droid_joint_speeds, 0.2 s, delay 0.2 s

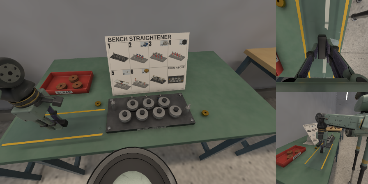R joints -113 102 72 124 69 98 76, 471 280 90, 0 0 -100, -100 1 0, 22. Torso joints 619. Base. Head -7 49. Camera 234 -9 496, 66 -8 -75, -12 -99 0

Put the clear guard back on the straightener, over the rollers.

[0.08, 0.13, -0.44, 0.42, -0.44, -0.03, -0.61, 0.90, -0.007, 0.000, 0.000, 0.00, 0.00, 0.00]
